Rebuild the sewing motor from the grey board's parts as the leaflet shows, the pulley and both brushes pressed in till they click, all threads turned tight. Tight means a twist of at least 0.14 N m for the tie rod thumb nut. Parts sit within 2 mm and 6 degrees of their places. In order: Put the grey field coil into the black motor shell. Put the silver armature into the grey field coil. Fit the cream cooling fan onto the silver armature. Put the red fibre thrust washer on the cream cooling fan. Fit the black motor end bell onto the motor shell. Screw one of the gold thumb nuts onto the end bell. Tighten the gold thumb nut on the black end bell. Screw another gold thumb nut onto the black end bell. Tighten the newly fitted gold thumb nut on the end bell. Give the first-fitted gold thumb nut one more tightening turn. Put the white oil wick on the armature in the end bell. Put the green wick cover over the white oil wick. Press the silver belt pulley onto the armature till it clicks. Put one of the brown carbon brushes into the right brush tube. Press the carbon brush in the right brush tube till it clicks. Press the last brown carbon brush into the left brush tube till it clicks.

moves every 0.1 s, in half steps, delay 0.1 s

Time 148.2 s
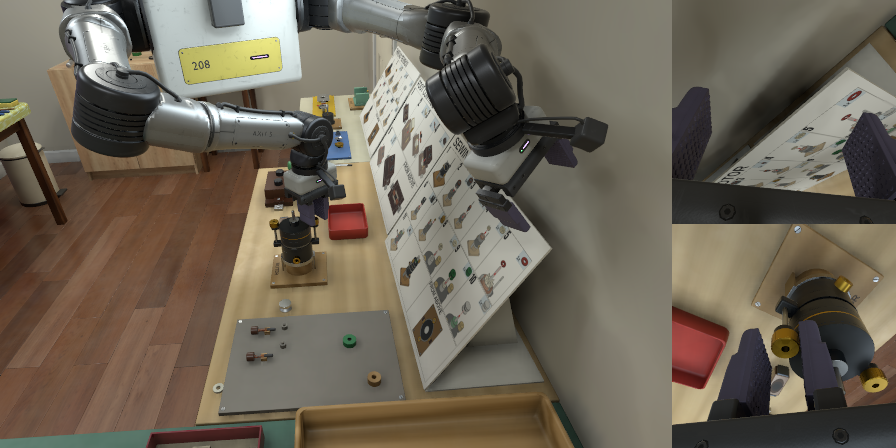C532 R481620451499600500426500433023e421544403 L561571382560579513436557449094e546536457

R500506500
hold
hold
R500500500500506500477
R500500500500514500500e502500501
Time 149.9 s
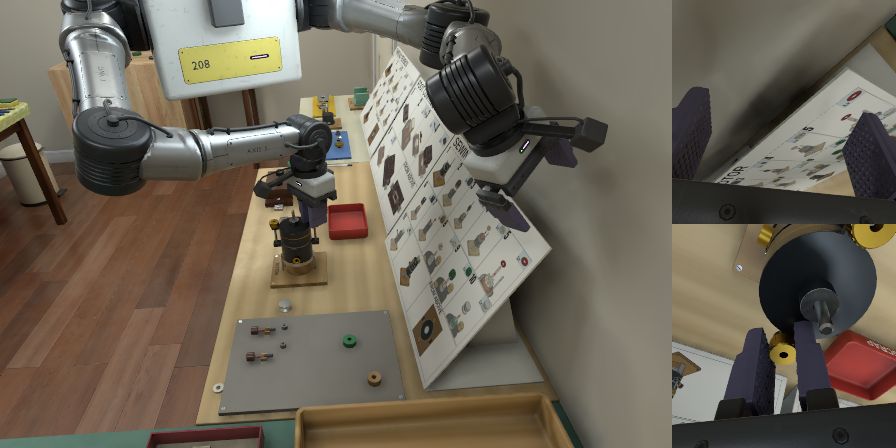C532 R480621451500600500443500582018e415560405 L561572382560579513436557449094e546536457

R500508500502612501500
R498508499500612500500
R498510499500612500500
R499510502502610501500e484544519
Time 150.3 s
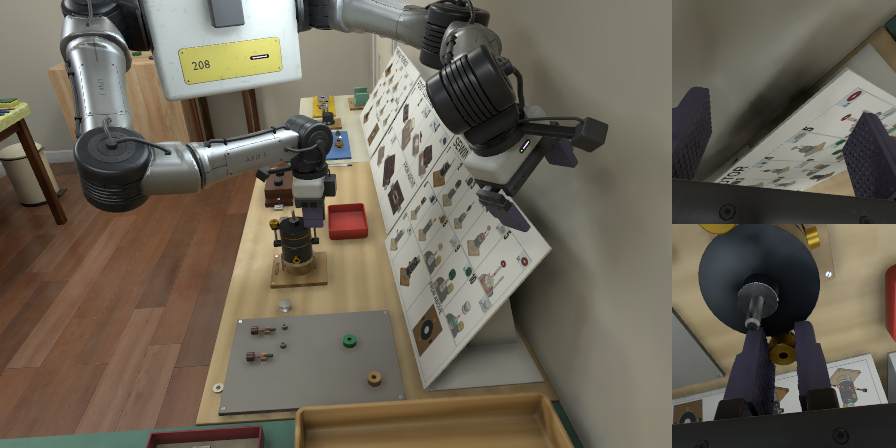C532 R481622450500600500519500598018e412569407 L561571382560579513436557449094e546536457

R499510502502602501500
R499510502500590500500
R498510503500576500500
R498510503500566500500
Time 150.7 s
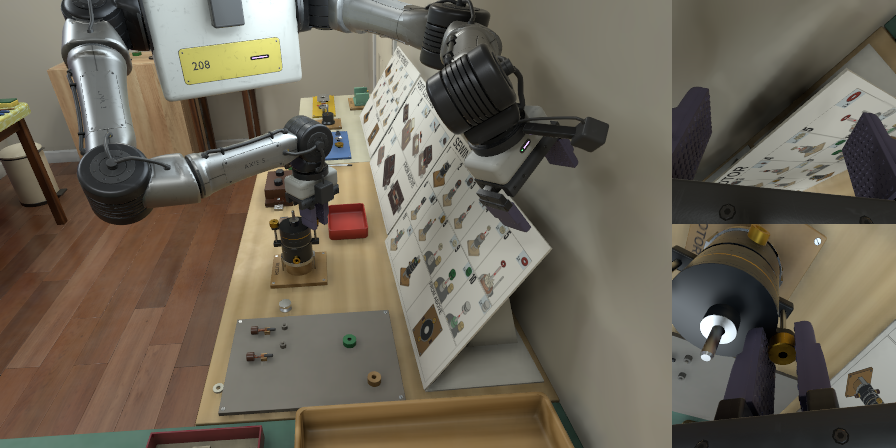C532 R481622450500600500578500563018e409576411 L561571382560579513436557449094e546536457

R499510506501558498500
R499510506501554498500
R499510506501552498500e494522515
R500510507500550500500
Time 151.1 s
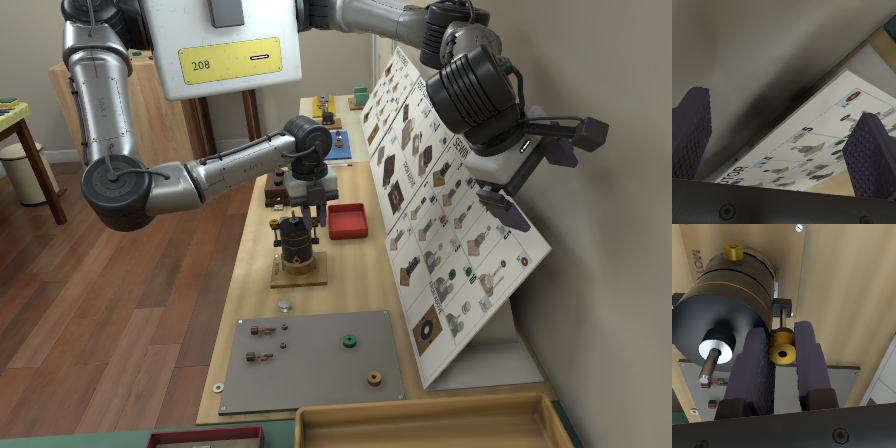C532 R481622450500600500597500525018e407582414 L561571382560579513436557449094e546536457

R500510507500548500500
R500510507501548498500
R502510508501544498500
R502510508501542498500
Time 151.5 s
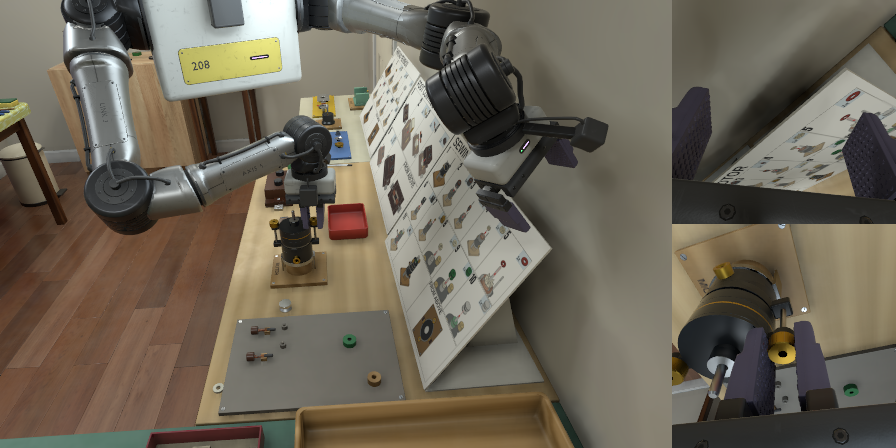C532 R480622450499600500600501491017e407586417 L561571382560579513436557449094e546536457

R502510508501540498500
R503510506501538498500
R503510506501534498500e497514512
R503510506501532498500
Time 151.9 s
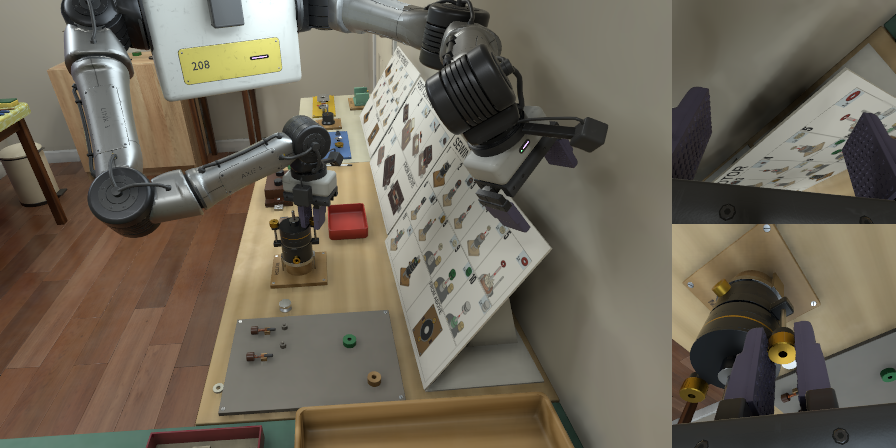C532 R480622450500600500593500464017e406589420 L561571382560579513436557449094e546536457

R503510506500520500500
hold
R504510505501502498500
hold
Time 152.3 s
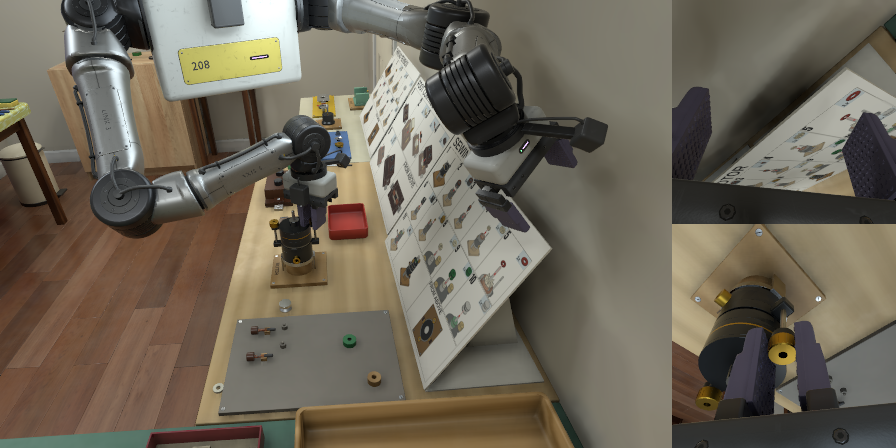C532 R480622450499600500587500452018e406590421 L561571382560579513436557449094e546536457

R504510505501502498510
R504506505501500498506
R504502505
R504498505
R502496504500500500500
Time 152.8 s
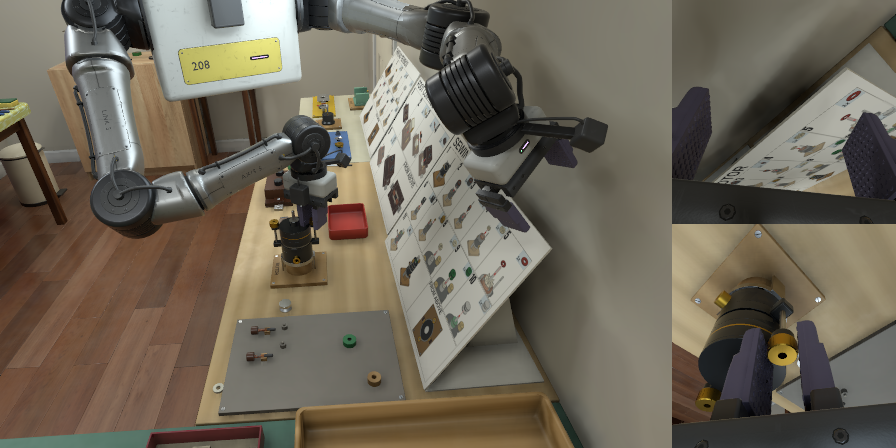C532 R480622450500600500587500451024e406591421 L561572382560579513436557449094e546536457

hold
hold
R500498500
hold
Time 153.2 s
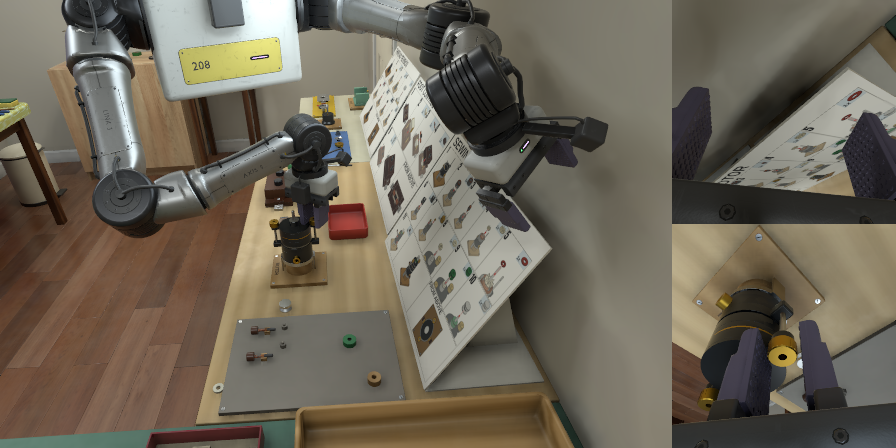C532 R481621450500600500587500451024e406591421 L561571382560579513436557449094e546536457

hold
hold
R500490500
R499476497500498500506
R497464482499490497500e499472474
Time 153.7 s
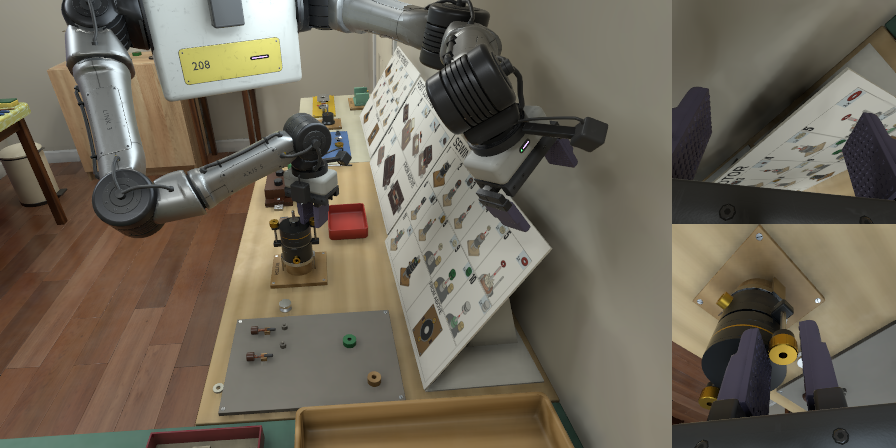C532 R481620451500600500587500451024e406590421 L561571382560579513436557449094e546536457

R495464462498478496500e488446449
R490486431489460487500e459440439
R488512407480444474500e428452446
R485530396472438472500e410476463
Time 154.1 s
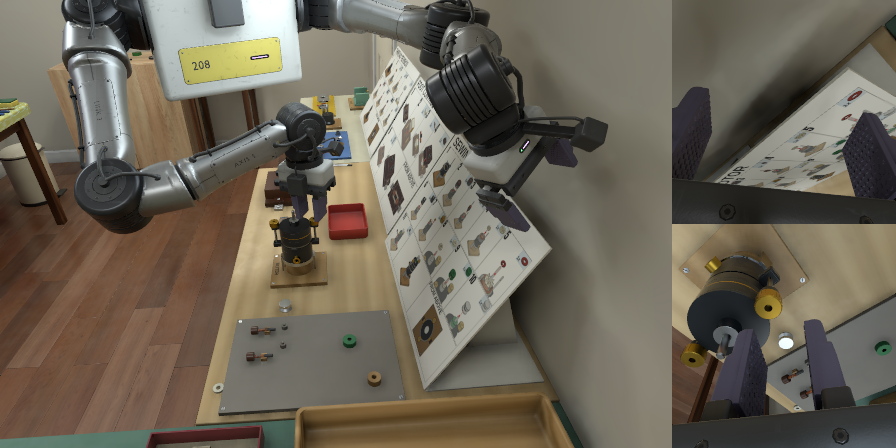C532 R480614443505600497594494466030e403581413 L561571382560579513436557449094e546536457

R485534396468438476500
R482538397469438489500
R477538398472440504500
R470538401476438514500
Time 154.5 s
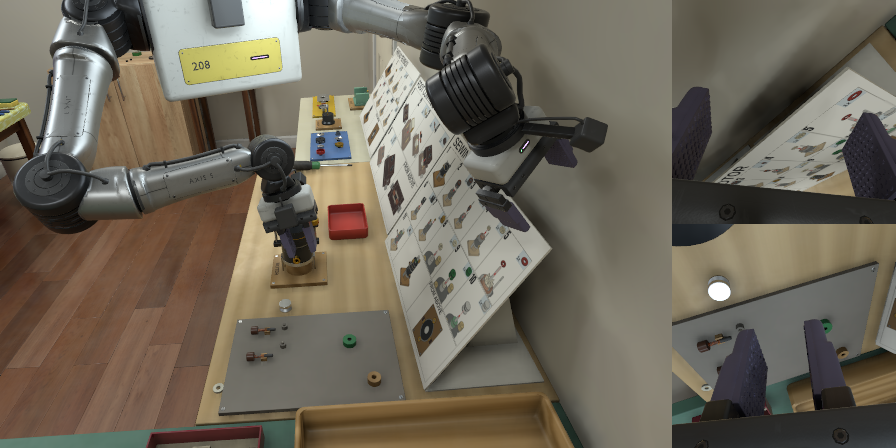C532 R476621421524596484597478512030e387576406 L561572382560579513436557450094e546536457

R463538406478436517500
R453536407479434520500
R445536412481432521500e467454481
R439536418484430523500e469454482
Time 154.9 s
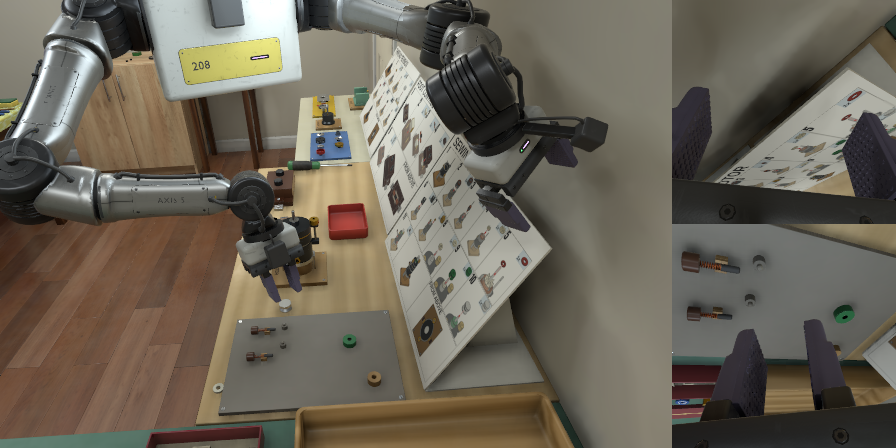C532 R468629401522595479582494557030e379568402 L561571382560579513436557449094e546536457

R432536423491428527500
R425534430506428534500
R422532435520428537500
R428530441524432530500
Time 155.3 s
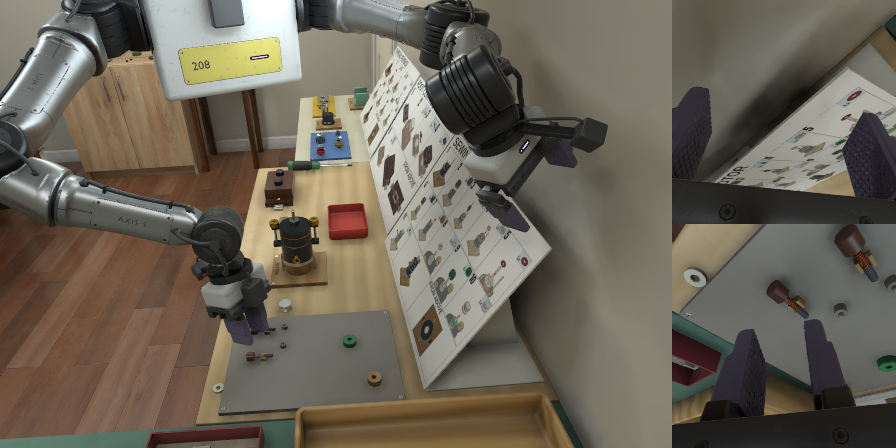C532 R454637385513598483543509590030e374559398 L561572382560579513436557450094e546536457

R436526451520438521500
R453520465512454512500
R472512477504472505500
R488506488500486500500
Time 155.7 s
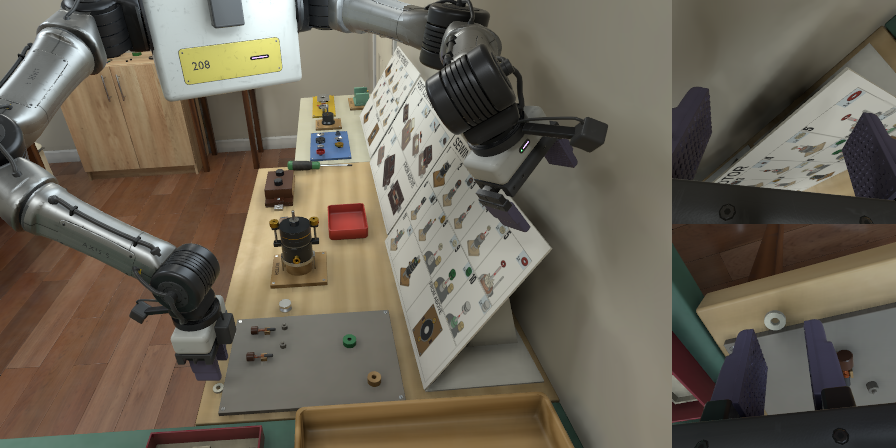C532 R441642375500600500501500600030e373557398 L561572382560579513436557449094e546536457

hold
hold
hold
hold
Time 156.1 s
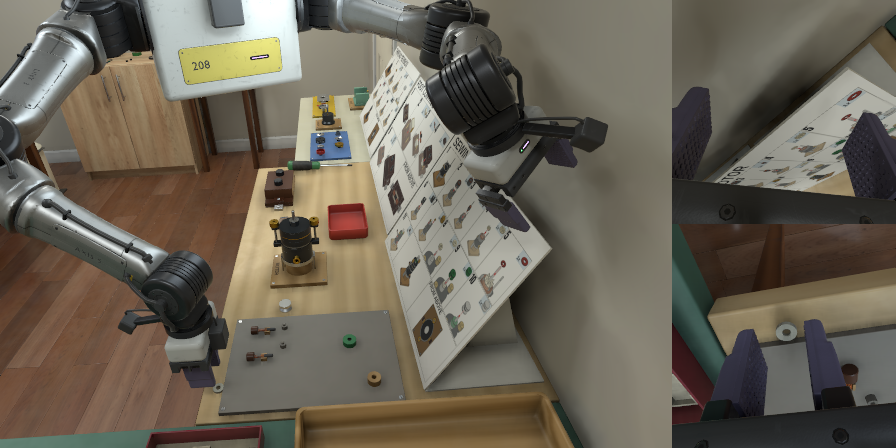C532 R439643373500600500495500600030e372557398 L561571382560579513436557449094e546536457

hold
R500510500
R500522500
R500536500
R500540500
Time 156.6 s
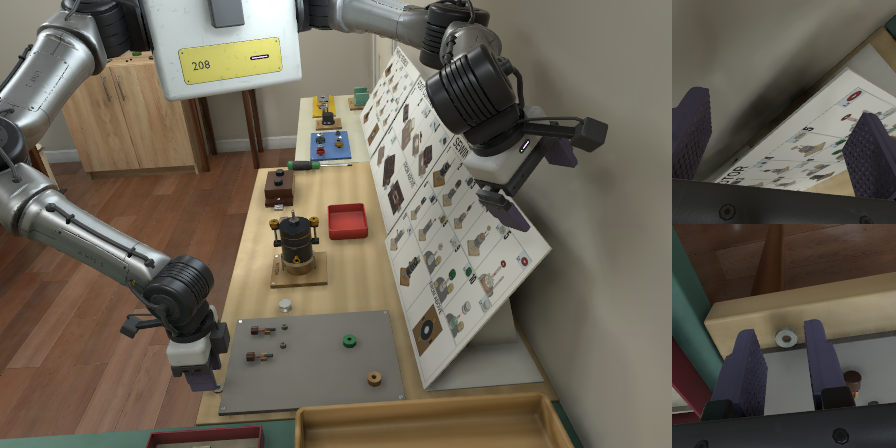C532 R439646373500600500495500600030e373558398 L561572382560579513436557449094e546536457

R500534500
R500520500
R500508500
hold
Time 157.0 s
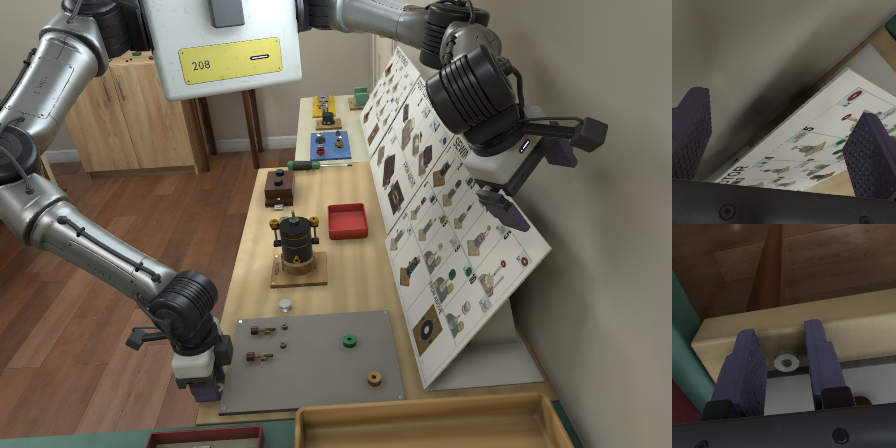C532 R440652373500600500495500600030e375562399 L561572382560579513436557450094e546536457

hold
R500500500500500500470
hold
hold
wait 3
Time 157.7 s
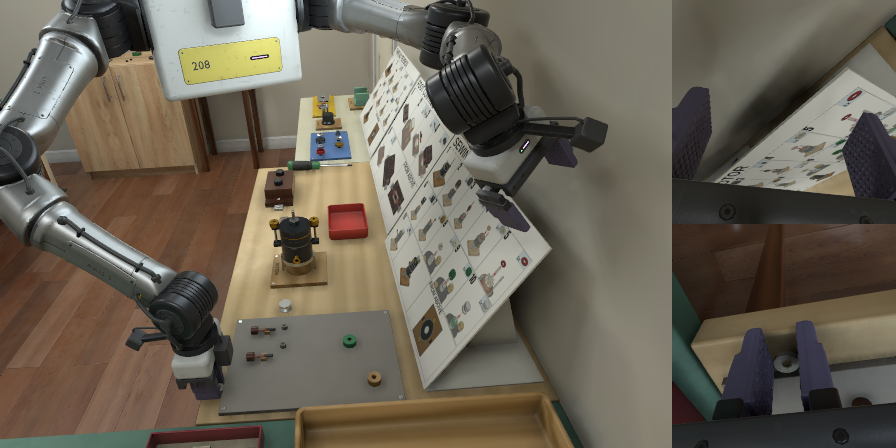C532 R439652373500600500495500600017e375562399 L561572382560579513436557449094e546536457

hold
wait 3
R500488500e501486494
R502474504
R508454521498500499500
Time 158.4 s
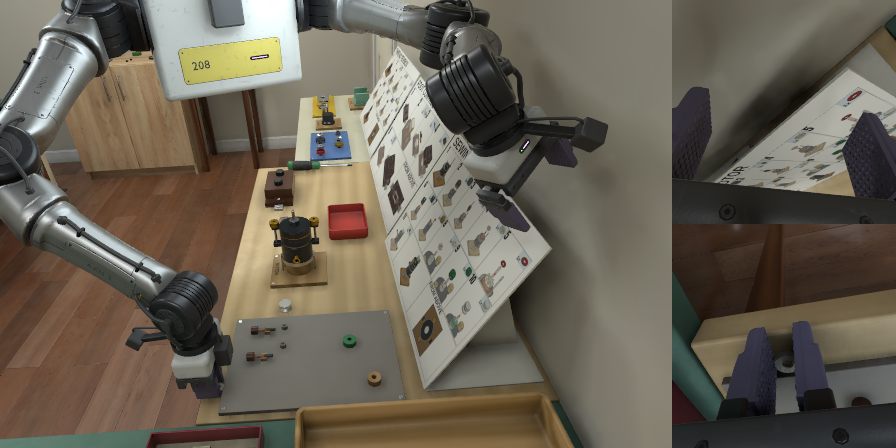C532 R439651374500600500495500600016e375561399 L561572382560579513436557450094e546536457

R516444547493500496500
R526436566483500490500
R532434575473500482500
R535432579471500478500
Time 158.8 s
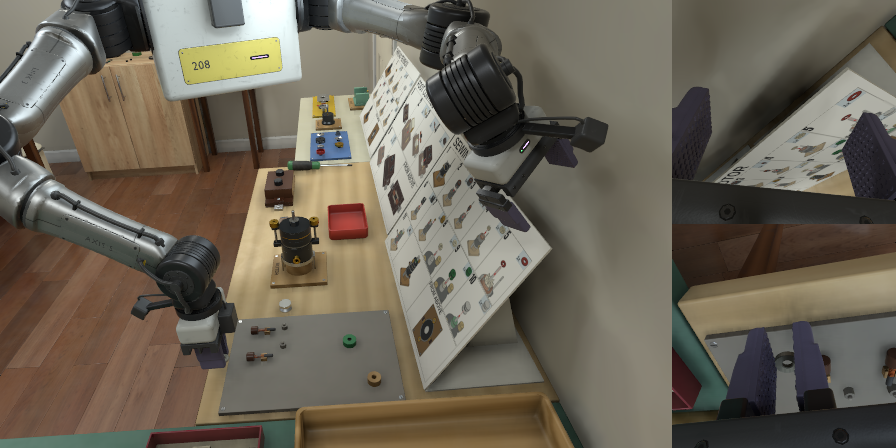C532 R443640382504600494495506600016e370555397 L561571382560579513436557449094e546536457

R536432581474500478500
R535436586485500482500
R536440589497500489500
R536448593504498493500e529496494
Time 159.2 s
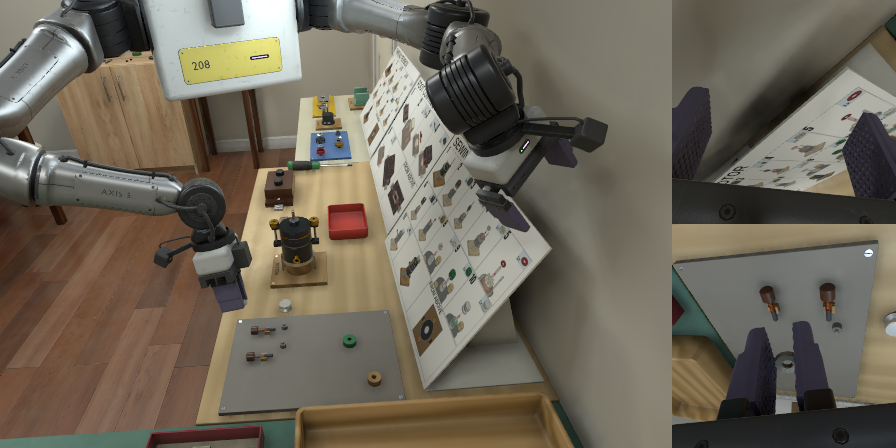C532 R450626399518595476498525597016e366553397 L561572382560579513436557450094e546536457

R536452596506498494500e541498494
R536460600508498495500e553504496
R537466603512498500500
R535474606521500515500
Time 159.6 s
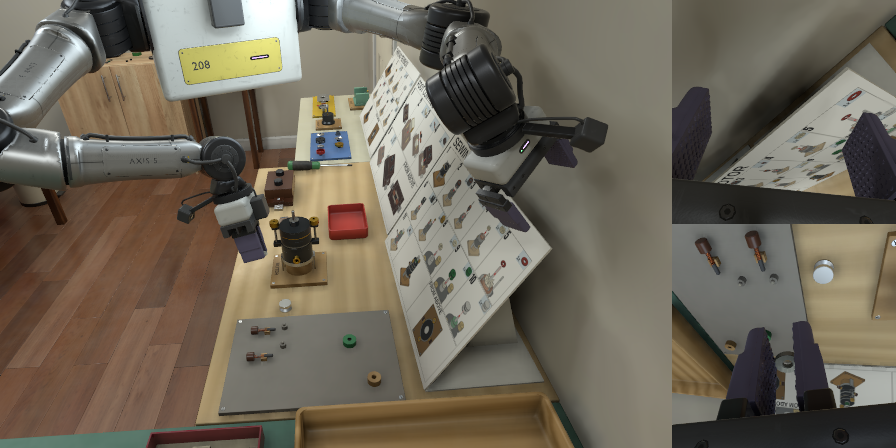C532 R457616418523595480498521598016e374553396 L561572382560579513436557449094e546536457

R530478606528500528500
R529482601526500531500
R524484589519500527500
R518488564510500518500
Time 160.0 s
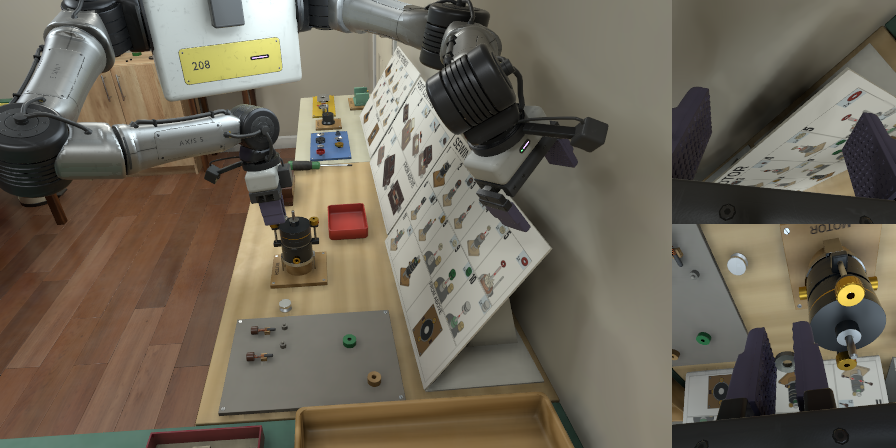C532 R464611440508600495496505600016e393555397 L561571382560579513436557449094e546536457

R513492540
R506496517
hold
R500500500
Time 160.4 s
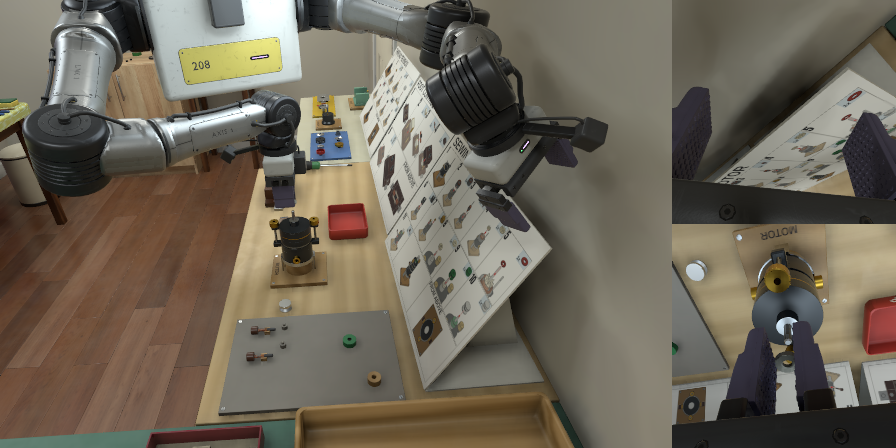C532 R467609450500600500496500600016e403556399 L561571382560579513436557449094e546536457

hold
R500502500
R500508500
R498514499
R500520500
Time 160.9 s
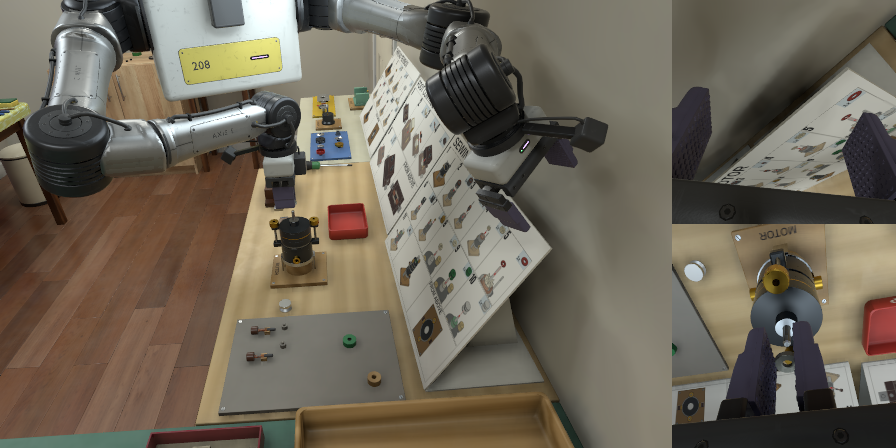C532 R467610450500600500496500600016e403556399 L561572382560579513436557449094e546536457

R500522500
R500520500
R500514500
R500508500
